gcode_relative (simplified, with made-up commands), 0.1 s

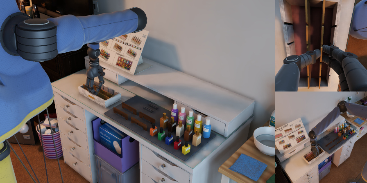R 721 96 61, -4 0 -100, -98 19 4, 0, tips 0 -11 175, 15 10 178, -15 11 177. Base. Camera -639 -1132 1136, 71 48 -51, 55 -83 -1

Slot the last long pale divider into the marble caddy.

G91 G1 X0.0 Y0.0 Z0.0 A0.0 B0.0 C0.0 S0.6
M100 (thumb) 0.0 -1.1 0.1
M100 (index) 0.0 2.2 0.2
M100 (middle) 0.0 2.2 0.1
